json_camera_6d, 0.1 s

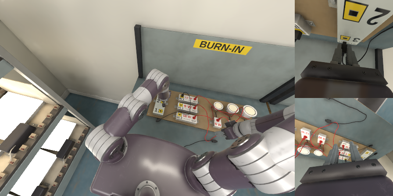R 402 189 630, -8 36 93, -94 29 -19, 36. L 151 -56 990, 19 -20 96, -96 -22 14, 18. Base. Camera 894, 0 -54 -84
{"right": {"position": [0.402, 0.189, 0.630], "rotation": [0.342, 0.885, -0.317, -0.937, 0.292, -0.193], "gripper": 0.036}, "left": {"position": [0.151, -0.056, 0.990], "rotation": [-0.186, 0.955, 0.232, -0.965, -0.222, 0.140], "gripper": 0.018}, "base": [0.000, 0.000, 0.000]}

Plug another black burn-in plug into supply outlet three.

{"right": {"position": [0.402, 0.189, 0.630], "rotation": [0.342, 0.884, -0.318, -0.937, 0.292, -0.193], "gripper": 0.036}, "left": {"position": [0.152, -0.050, 0.998], "rotation": [-0.185, 0.955, 0.233, -0.965, -0.222, 0.141], "gripper": 0.000}, "base": [0.000, 0.000, 0.000]}
